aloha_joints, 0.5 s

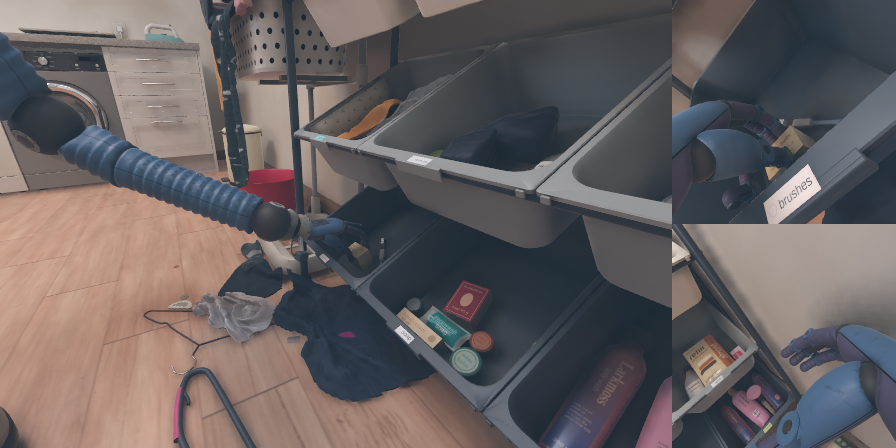R joints 39 13 -20 93 45 -45 56, 871 -23 564, 17 91 -37, 97 -22 -10, 116, tips 15 -27 139, 23 111 142, 6 111 142, -11 111 137. L joints 14 27 1 67 -47 -32 89, 650 722 147, 30 35 -89, -63 -63 -46, 35, tips 19 -53 142, 23 -103 142, 4 -102 143, -9 -23 72. Torso joints 141. Camera 835 40 537, -28 88 -38, 96 29 -2
[0.250, 0.477, 0.015, 1.171, -0.823, -0.563, 1.552, 0.30, 0.019, -0.053, 0.142, 0.023, -0.103, 0.142, 0.004, -0.102, 0.143, -0.009, -0.023, 0.072, 0.685, 0.232, -0.343, 1.627, 0.791, -0.784, 0.983, 1.00, 0.015, -0.027, 0.139, 0.023, 0.111, 0.142, 0.006, 0.111, 0.142, -0.011, 0.111, 0.137, 0.141]

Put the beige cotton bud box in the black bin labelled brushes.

[0.250, 0.478, 0.015, 1.170, -0.822, -0.563, 1.552, 0.43, 0.017, -0.047, 0.143, 0.023, -0.110, 0.141, 0.004, -0.113, 0.142, -0.009, -0.023, 0.072, 0.685, 0.232, -0.343, 1.627, 0.791, -0.784, 0.983, 1.00, 0.015, -0.027, 0.139, 0.023, 0.111, 0.142, 0.006, 0.111, 0.142, -0.011, 0.111, 0.137, 0.141]
